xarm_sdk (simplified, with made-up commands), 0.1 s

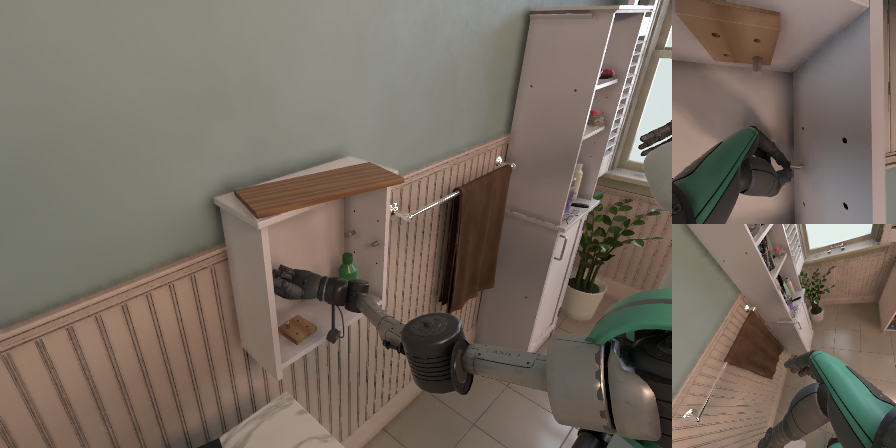R 246 -487 429, 74 36 -57, 11 -90 -42, 96, tips 15 -12 123, 21 106 124, 4 106 125, -13 107 122, -28 104 102. L 744 279 170, 42 72 55, -82 3 58, 0, tips 16 -46 123, 15 -60 127, 6 -44 66, -10 -42 59, -21 -41 54. Camera 46 685 704, 66 -60 -45, -68 -73 -2
right.set_servo_cartesian([245.9, -486.8, 428.5, -143.6, -45.1, -20.3])
right.set_gripper_position(850)
right.move_thumb(14.9, -12.0, 123.1)
right.move_index(21.1, 105.6, 124.2)
right.move_middle(3.9, 106.3, 125.3)
right.move_ring(-12.5, 106.7, 121.6)
right.move_little(-28.1, 104.4, 102.2)
left.set_servo_cartesian([744.0, 279.4, 169.7, 46.3, 36.9, 120.0])
left.set_gripper_position(0)
left.move_thumb(15.6, -45.9, 122.7)
left.move_index(15.3, -59.6, 126.9)
left.move_middle(6.4, -44.2, 66.5)
left.move_ring(-9.9, -41.5, 59.1)
left.move_little(-21.2, -40.6, 53.6)

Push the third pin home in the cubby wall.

right.set_servo_cartesian([246.9, -479.9, 430.8, -143.9, -45.2, -20.0])
left.set_servo_cartesian([742.1, 281.8, 170.4, 46.0, 36.9, 122.3])
left.move_thumb(16.6, -53.9, 119.7)
left.move_index(18.3, -42.6, 120.8)
left.move_middle(6.4, -44.2, 65.5)
left.move_ring(-9.9, -42.5, 58.1)
left.move_little(-21.2, -40.6, 52.6)
